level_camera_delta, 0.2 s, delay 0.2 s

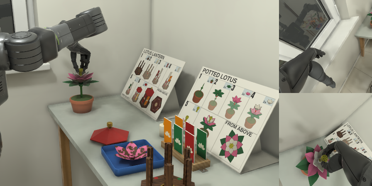R -289 378 1604, -1 100 0, 59 0 81, 19, tips 13 31 123, 24 64 125, 7 65 124, -10 42 56, -22 42 51. L -796 235 1376, 0 100 0, 0 0 -100, 96, tips 15 12 123, 21 -106 124, 4 -106 125, -13 -107 122, -28 -104 102. Camera 591, 0 30 95, 100 0 0

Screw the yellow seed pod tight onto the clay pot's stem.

R499506501499566499485t508529489i498487496m499487495r501501500l501499500 L500500500500500500500
